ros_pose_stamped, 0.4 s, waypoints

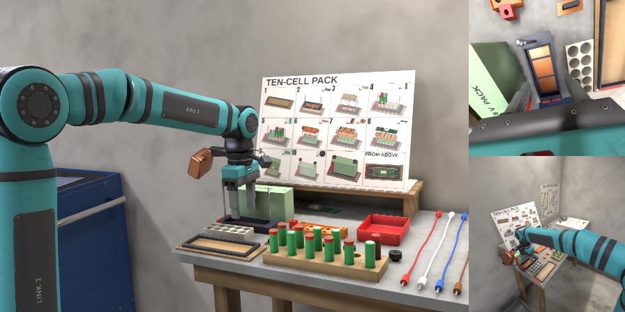R 582 286 48, 0 0 -100, -81 -59 0, 67. Base. Camera 140 -806 412, 36 91 -19, 92 -38 -7
pose: {position: {x: 0.5823, y: 0.2864, z: 0.0484}, orientation: {x: 0.892, y: -0.452, z: 0.000, w: 0.002}}
gripper: {position: 0.0670}
base: {forward: 0.0000, left: 0.0000, turn_left: 0.000}

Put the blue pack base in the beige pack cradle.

pose: {position: {x: 0.5836, y: 0.2885, z: 0.0227}, orientation: {x: 0.892, y: -0.453, z: 0.000, w: 0.002}}
base: {forward: 0.0002, left: -0.0001, turn_left: 0.000}
